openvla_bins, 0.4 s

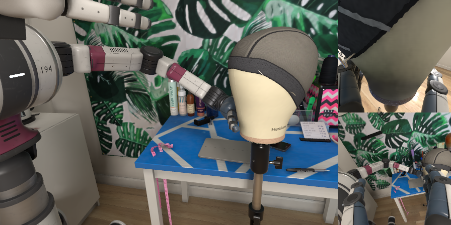R -101 -149 263, 26 -28 92, 95 21 -21, 126, tips 0 -75 145, 23 74 147, 0 74 147, -23 74 147. L 247 26 563, 34 34 -88, -94 19 -29, 126, tips 0 81 142, 23 -79 144, 0 -78 144, -23 -78 144. Camera 475, -9 -94 -34

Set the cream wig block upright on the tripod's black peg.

128 128 128 128 128 128 255 128 128 128 128 128 128 128 128 128 128 128 128 121 122 146 128 128 128 254 128 132 126 128 124 125 128 123 126 128 123 125
